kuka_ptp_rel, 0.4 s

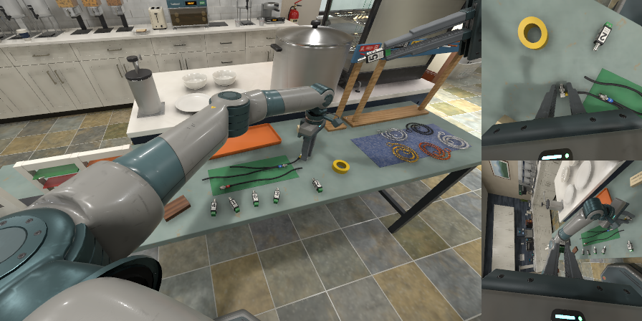R joints 100 22 -73 55 -36 84 29, 700 -7 1255, -23 87 -44, 8 -44 -90, 13. L joints 82 11 -88 46 88 -83 -67, 786 103 819, -2 -7 -100, -98 21 0, 27. Torso joints 656. Camera 129 40 1384, 61 36 -70, 50 -87 0

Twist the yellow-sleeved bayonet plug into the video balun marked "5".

R: GRIP(0.0)
L: PTP_REL {A1 -0.29, A2 -0.17, A3 0.03, A4 -0.35, A5 -0.08, A6 0.06, A7 -0.17}
L: GRIP(25.3)
